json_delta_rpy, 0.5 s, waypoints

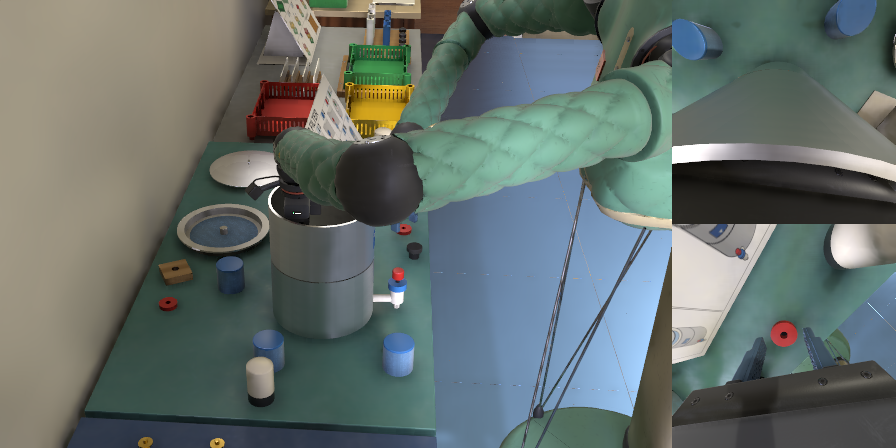R 498 -255 28, 0 0 -100, -66 -75 0, 53. L 713 62 155, 0 -1 -100, 7 -100 1, 34. Base. Camera 550 1469 1058, 5 -85 -52, -100 -6 0

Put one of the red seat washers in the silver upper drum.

{"right": {"position": {"x": 0.3, "y": -1.0, "z": -12.5}, "rotation": {"roll": 0.0, "pitch": -0.1, "yaw": 0.3}}, "left": {"position": {"x": 0.1, "y": -0.2, "z": 0.1}, "grip": 0.00}}
